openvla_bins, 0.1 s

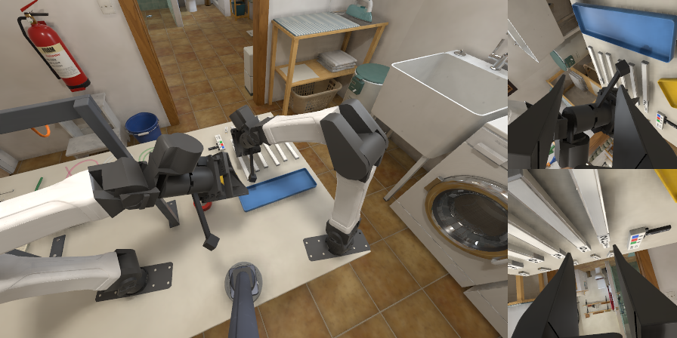R -37 -60 780, -27 -3 96, -94 24 -25, 40. L -42 63 502, 63 -2 77, -75 23 62, 52. Camera 638, 0 -61 -79

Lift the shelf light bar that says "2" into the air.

125 127 131 132 130 121 136 135 127 133 122 126 118 176
